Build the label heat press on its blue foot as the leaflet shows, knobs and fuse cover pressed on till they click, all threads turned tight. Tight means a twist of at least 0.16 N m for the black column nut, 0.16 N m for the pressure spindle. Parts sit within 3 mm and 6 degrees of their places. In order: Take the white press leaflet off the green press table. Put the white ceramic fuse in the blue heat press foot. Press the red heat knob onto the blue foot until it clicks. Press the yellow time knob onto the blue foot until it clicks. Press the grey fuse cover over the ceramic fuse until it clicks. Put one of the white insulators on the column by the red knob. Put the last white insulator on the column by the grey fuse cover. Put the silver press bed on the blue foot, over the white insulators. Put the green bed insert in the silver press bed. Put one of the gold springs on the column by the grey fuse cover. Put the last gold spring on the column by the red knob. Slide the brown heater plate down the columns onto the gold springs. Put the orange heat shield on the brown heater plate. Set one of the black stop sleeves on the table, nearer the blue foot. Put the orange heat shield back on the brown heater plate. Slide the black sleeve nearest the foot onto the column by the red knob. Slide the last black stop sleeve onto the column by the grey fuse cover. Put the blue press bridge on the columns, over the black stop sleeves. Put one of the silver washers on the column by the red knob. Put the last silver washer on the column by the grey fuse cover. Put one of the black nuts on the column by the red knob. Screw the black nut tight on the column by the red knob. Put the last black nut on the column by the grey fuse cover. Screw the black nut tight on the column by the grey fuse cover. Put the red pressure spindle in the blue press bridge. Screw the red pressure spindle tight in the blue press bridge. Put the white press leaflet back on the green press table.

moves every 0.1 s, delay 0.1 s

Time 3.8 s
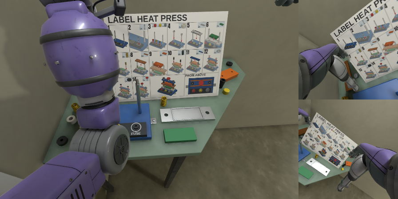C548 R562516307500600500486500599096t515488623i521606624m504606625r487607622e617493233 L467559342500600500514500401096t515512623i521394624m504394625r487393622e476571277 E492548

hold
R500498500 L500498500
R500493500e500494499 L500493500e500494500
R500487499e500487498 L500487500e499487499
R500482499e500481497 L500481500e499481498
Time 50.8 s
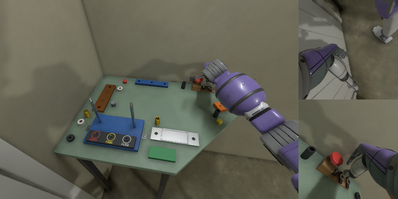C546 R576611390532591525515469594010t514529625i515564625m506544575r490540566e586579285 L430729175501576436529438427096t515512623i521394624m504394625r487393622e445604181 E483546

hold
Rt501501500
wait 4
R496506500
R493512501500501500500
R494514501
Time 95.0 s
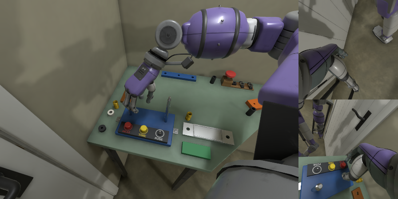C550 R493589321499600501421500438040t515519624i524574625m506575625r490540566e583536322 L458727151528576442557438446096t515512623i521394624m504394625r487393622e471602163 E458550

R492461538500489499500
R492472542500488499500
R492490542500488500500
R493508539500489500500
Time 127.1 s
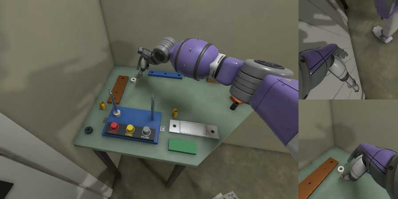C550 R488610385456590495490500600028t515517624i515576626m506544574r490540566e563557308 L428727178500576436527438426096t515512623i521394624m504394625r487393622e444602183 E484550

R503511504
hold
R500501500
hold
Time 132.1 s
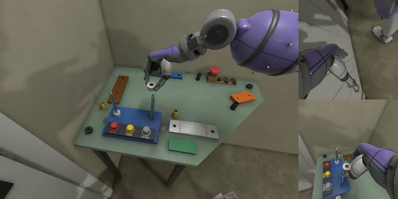C550 R503577326471591470427499568011t515528624i515564625m507545563r490543555e602542292 L428727178500576436527438426096t515512623i521394624m504394625r487393622e444602183 E484550

hold
R500501500
hold
R500500500
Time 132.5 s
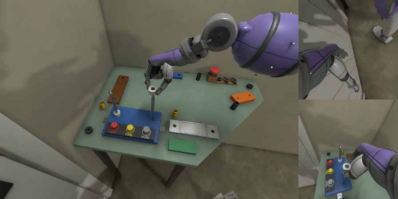C550 R503578324473591468423500564011t515528624i515564625m507545563r490543555e602541291 L428727178500576436527438426096t515512623i521394624m504394625r487393622e444602182 E484550

hold
R500501500
R501504499499499500500
R502508499
R501511500
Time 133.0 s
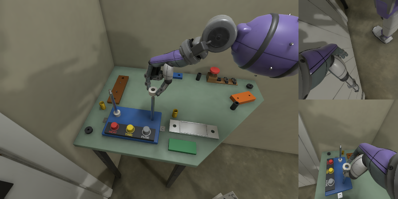C550 R504580324473590467423500564011t515528624i515564625m507545563r490543555e602542291 L428727178500576436527438426096t515512623i521394624m504394625r487393622e444602182 E484550

R500512500500500501500
R500512500
R500511500
R500511500
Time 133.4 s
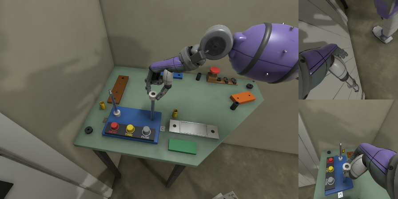C550 R504585324472590467423500564011t515528624i515564625m507545563r490543555e603544291 L428727178500576436527438426096t515512623i521394624m504394625r487393622e444602182 E484550

R500519500
R500533500
R500543500
R500545500
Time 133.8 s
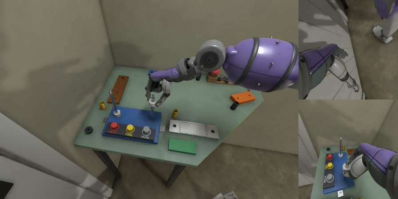C550 R504595324472590467423500564011t515528624i515564625m507545563r490543555e602547290 L428727178500576436527438426096t515512623i521394624m504394625r487393622e444602182 E484550

R500547500e495515499
R500545500e494514500
R500538500
R500525499
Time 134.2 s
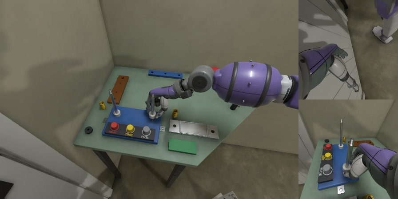C550 R504614324472590467423500564011t515528624i515564625m507545563r490543555e600554290 L428727178500576436527438426096t515512623i521394624m504394625r487393622e444602183 E484550

R500511500
R500505500
R500501500
hold
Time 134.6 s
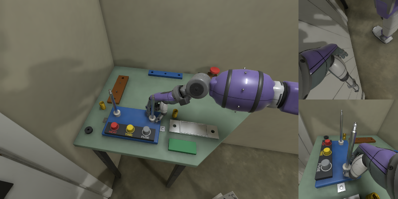C550 R504619324472590467423500564011t515528624i515563625m507545563r490543555e599557290 L428727178500576436527438426096t515512623i521394624m504394625r487393622e444602182 E484550

hold
Rt500510497i502490497
Rt500501500i500499500
Rt500499500i500501500
Rt500499500i500502500
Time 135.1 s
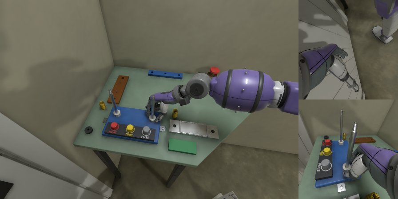C550 R504619324472590467423500564013t515527624i515565625m507545563r490543555e599557290 L428727178500576436527438426096t515512623i521394624m504394625r487393622e444602182 E484550

Rt500498500i500502500
Rt500498500i500502500
Rt500492500i500509500m500499504r500498504
Rt500487500i500514500m500498507r500497506
Rt500483500i500518500m499499509r500498508
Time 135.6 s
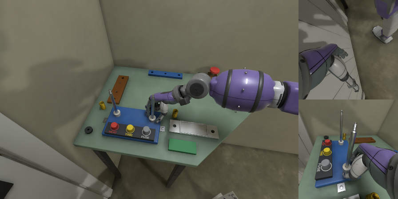C550 R504619324472590467423500564021t515521624i515572625m507544565r490542558e599557290 L428727178500576436527438426096t515512623i521394624m504394625r487393622e444602182 E484550

Rt500484500i500516500
Rm500501504r500500504
Rm500501502
Rm500500502r500500502
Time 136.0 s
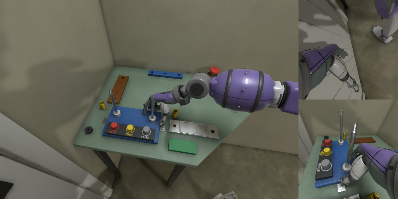C550 R504619324472590467423500564048t515504624i515590625m506543573r490540565e599557290 L428727178500576436527438426096t515512623i521394624m504394625r487393622e444602182 E484550

hold
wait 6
R500495500
R500486500
R504477504
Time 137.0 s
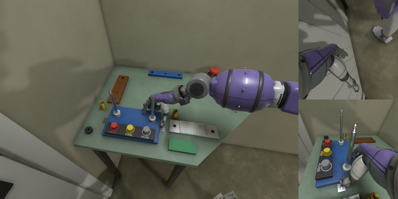C550 R504617324472590467423500564049t515503624i515590625m506543574r490540566e599555289 L428727178500576436527438426096t515512623i521394624m504394625r487393622e444602182 E484550

R509471509
R515464516
R521462521
R523469523
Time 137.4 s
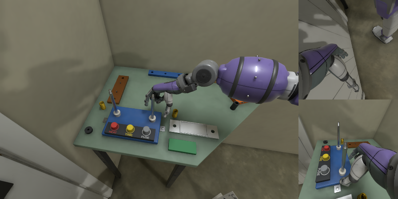C550 R508604329472590467423499564049t515503624i515590625m506543574r490540566e603550289 L428727178500576436527438426096t515512623i521394624m504394625r487393622e444602182 E484550

R521479521
R517491517
R512501512
R507505507
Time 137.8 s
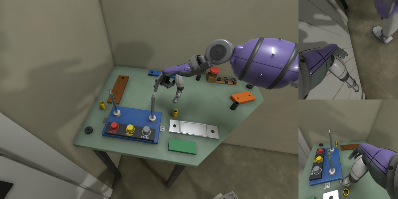C550 R516597336472590467423499564049t515503624i515590625m506543574r490540566e604547288 L428727178500576436527438426096t515512623i521394624m504394625r487393622e444602182 E484550

hold
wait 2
R500501500
hold
B494496504
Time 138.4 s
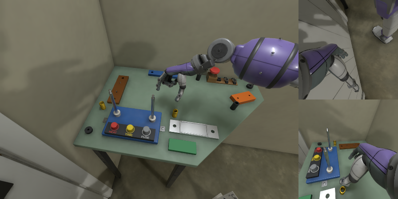C550 R518598338472590467423500564049t515503624i515590625m506543574r490540566e604548288 L428727178500576436527438426096t515512623i521394624m504394625r487393622e444602182 E484550

B483489511
B471481518
B462474523
B455468528
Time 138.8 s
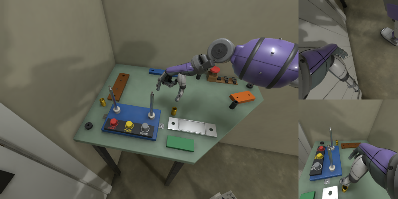C550 R518598338472590467423500564049t515503624i515590625m506543574r490540566e604548288 L428727178500576435527438427096t515512623i521394624m504394625r487393622e445602182 E485550

B451466531
B451466531
B454468529
B459472526
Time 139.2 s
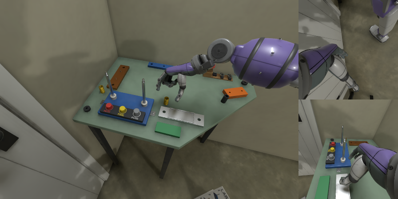C550 R518598338472590467423500564049t515503624i515590625m506543574r490540566e605548288 L428727178500576436527438426096t515512623i521394624m504394625r487393622e447602180 E484550

B469479520
B480486513
B491494506
hold
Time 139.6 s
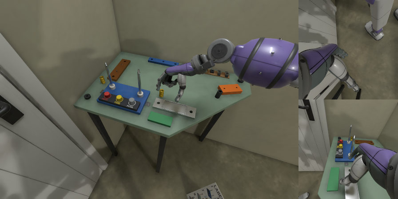C550 R518598338472590467423499564049t515503624i515590625m506543574r490540566e603548289 L428727178500577436527438426096t515512623i521394624m504394625r487393622e444602183 E484550

hold
hold
hold
hold
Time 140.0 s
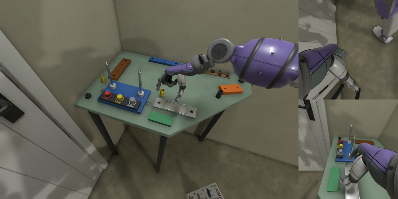C550 R518598338472590467423500564049t515503624i515590625m506543574r490540566e604548288 L428727178500576436527438426096t515512623i521394624m504394625r487393622e444602182 E484550

hold
hold
Ri500501500
Rt500497501i502505501m500501510
Rt500492501i505509501m499511532
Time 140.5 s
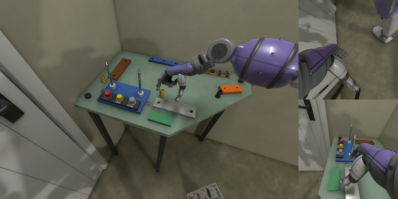C550 R518598338472590467423500564049t515503624i515591625m506543575r490540566e603548288 L428727178500576436527438426096t515512623i521394624m504394625r487393622e444602183 E484550

Rt500488499i506509500m499540547
Rt500489498i507509498m500553539
Rm501545517
Rm501528502
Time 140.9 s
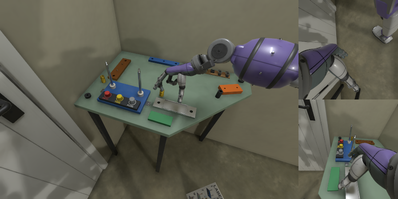C550 R518598338472590467423500564090t515490623i523603625m505587626r490540566e604548288 L428727178500576436527438426096t515512623i521394624m504394625r487393622e444602182 E484550

Rm501514499
Ri500501500
hold
hold
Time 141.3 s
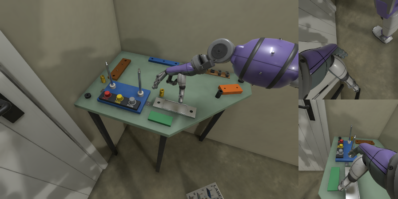C550 R518598338472590467423500564096t515488623i524606624m506606625r490540566e604548288 L428727178500576436527438426096t515512623i521394624m504394625r487393622e444602182 E484550

hold
R502500500502508498500t500508501i500497501m500496500
R504500500504515496500t500510501i500491501m500491500
R505501499505518495500t500509501i500489501m500488500
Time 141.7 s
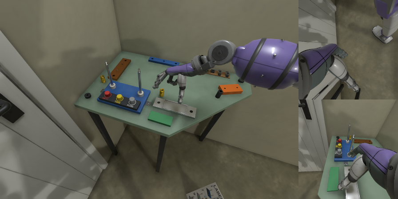C550 R519598338472592472430500572092t515495624i524602625m506602625r490540566e606546286 L428727178500576436527438426096t515512623i521394624m504394625r487393622e444602182 E484550

R505503500504518495500t500507500i500489500m500488500
R505505501504519495500t500505500i500496500m500495500
R506507501503519494500i499500500m500499500
R506509500503518494500t500509501i500497500m500497500r500500499
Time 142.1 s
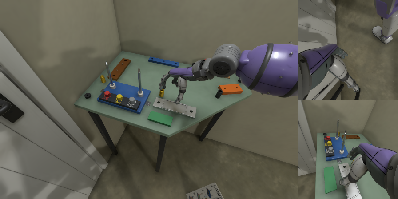C550 R521600339473595485452500588076t515502624i524593625m506593625r490540566e608545284 L428727178500576436527438426096t515512623i521394624m504394625r487393622e444602182 E484550

R506510501503519494500t500501500i500498500m500498500r500499500
R505511501503519494500i500498500
R506511502502519493500
R506511502502518493500
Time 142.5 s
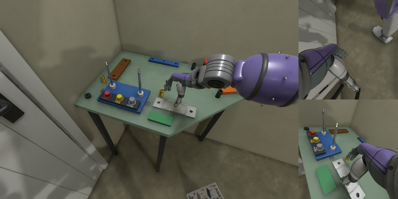C550 R523605339478597494475500597072t515504624i524591625m506590625r490540566e608548284 L428727178500576436527438426096t515512623i521394624m504394625r487393622e444602182 E484550

R505512502501518493500r500501500
R505513502500519493500
R505513501500519493500e484511512
R505513501500518493500
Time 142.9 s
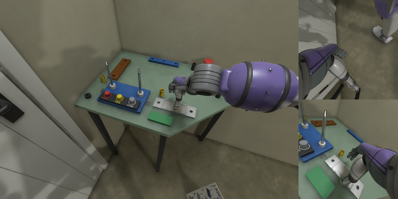C550 R527610340489599500505500600073t515503624i523591625m506590625r490540566e601554288 L428727178500576436527438426096t515512623i521394624m504394625r487393622e444602182 E484550

R504512502499518493500
R504512502498519493500
R503510501498517493500
R502506500499511495500
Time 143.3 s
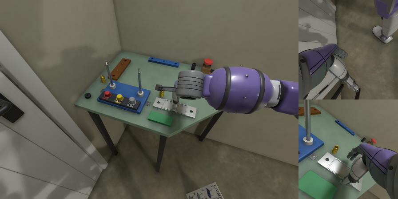C550 R529615341497600500529500596073t515503624i523591625m506590625r490540566e595558292 L428727178500576436527438426096t515512623i521394624m504394625r487393622e444602183 E484550

hold
hold
hold
R499506501500499500500
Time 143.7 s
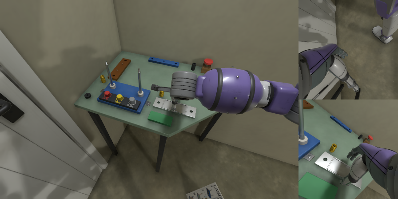C550 R529616341500600500535500594073t515503624i523591625m506590625r490540566e592560294 L428727178500576436527438426096t515512623i521394624m504394625r487393622e444602183 E484550

R499511501500498500500
R500514500
R500513500
R500512500
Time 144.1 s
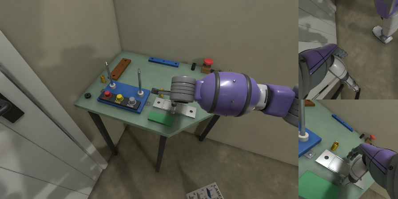C550 R529620341500600500533500594073t515503624i523591625m506590625r490540566e592561293 L428727178500576436527438426096t515512623i521394624m504394625r487393622e444602183 E484550

R500512500
hold
R500503500
hold
